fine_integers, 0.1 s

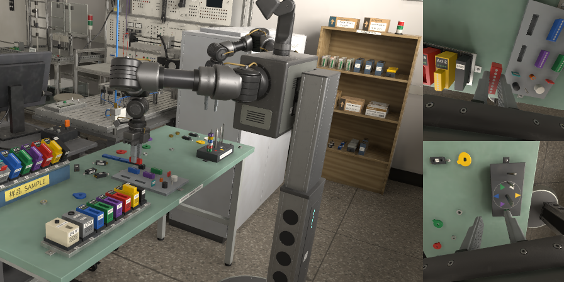R 504 -321 242, 0 0 -100, -97 -24 0, 39. L 473 299 148, 0 0 -100, 5 -100 0, 16. Base. Camera -517 1531 761, 45 -84 -31, -86 -50 9
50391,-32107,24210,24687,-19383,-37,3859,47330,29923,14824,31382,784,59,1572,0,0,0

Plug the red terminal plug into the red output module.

50384,-32113,24239,24684,-19383,-19,3859,44550,36155,14907,31406,771,-10,873,2,0,3
